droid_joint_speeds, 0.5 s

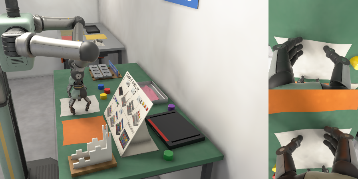R joints 89 28 -120 124 -64 -17 2, 344 -125 844, -2 0 -100, -100 0 2, 60, tips 0 -40 145, 23 38 147, 0 38 147, -23 38 147. L joints 88 21 -119 122 -65 -16 8, 344 84 845, -1 0 -100, 100 1 -1, 59, tips 0 39 145, 23 -38 146, 0 -38 146, -23 -38 147. Torso joints 787. Base. Camera 274 -1506 1617, 26 87 -43, 96 -28 1

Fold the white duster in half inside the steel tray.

[-0.03, 0.00, -0.01, -0.04, 0.02, -0.02, -0.03, 0.52, 0.000, 0.000, 0.000, 0.000, 0.000, 0.000, 0.000, 0.000, 0.000, 0.000, 0.000, 0.000, -0.03, -0.01, -0.02, -0.04, 0.02, -0.02, -0.03, 0.52, 0.000, 0.000, 0.000, 0.000, 0.000, 0.000, 0.000, 0.000, 0.000, 0.000, 0.000, 0.000, 0.000, 0.000, 0.000, 0.000]
